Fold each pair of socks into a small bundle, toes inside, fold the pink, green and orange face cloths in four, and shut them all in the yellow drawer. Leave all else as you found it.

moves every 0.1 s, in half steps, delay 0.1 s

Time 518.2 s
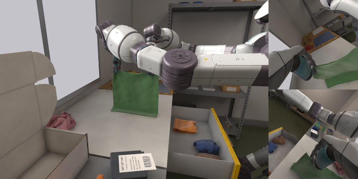C519 R527557491500600500475500403000t522551652i529568654m506565653e613536584 L476557502500600500488500401000t523448651i531430654m506435652e541533399

R512536546 L511534549e504506530
R513534548 L511534549
R512534546e535510522 L512534546
R510534545e535506522 L512538544
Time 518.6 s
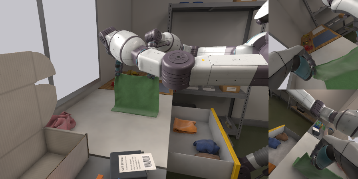C519 R530564500500600500475500403000t522551652i529568654m506565653e621540589 L478564511500600500488500401000t523448651i531430654m506435652e542535406

R509534543 L509536543
R511536542 L509536543
R511536542 L509532543
R512534544 L512534544
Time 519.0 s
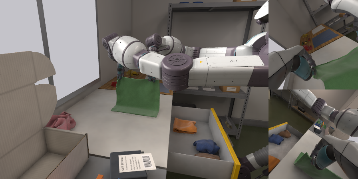C519 R532571509500600500475500403000t522551652i529568654m506565653e627542593 L480571520500600500488500401000t523448651i531430654m506435652e544538412

R509534543 L511536542
R509532543 L511534542
R507528533 L507528535
R507520525 L507518525
